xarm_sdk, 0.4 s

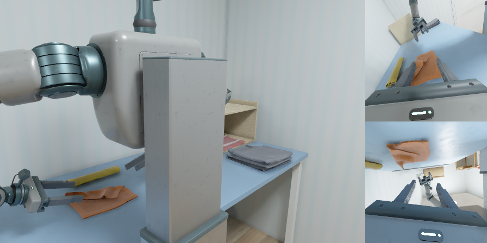R 306 -116 137, -1 97 -23, -96 5 26, 71. L 318 129 107, 3 -95 -31, -95 7 -30, 70. Base. Camera -556 467 563, 68 -70 -22, -71 -70 1
right.set_servo_cartesian([306.5, -115.5, 137.2, 131.0, 69.9, -140.0])
right.set_gripper_position(468)
left.set_servo_cartesian([318.4, 129.1, 107.0, -136.2, -64.5, -134.8])
left.set_gripper_position(467)
base.move(0.0, 0.0, 0.0)

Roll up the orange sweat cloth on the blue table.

right.set_servo_cartesian([307.4, -118.5, 135.4, 106.5, 35.4, -170.0])
left.set_servo_cartesian([318.5, 129.0, 107.0, -136.2, -64.5, -134.8])
base.move(0.2, -0.1, 0.0)
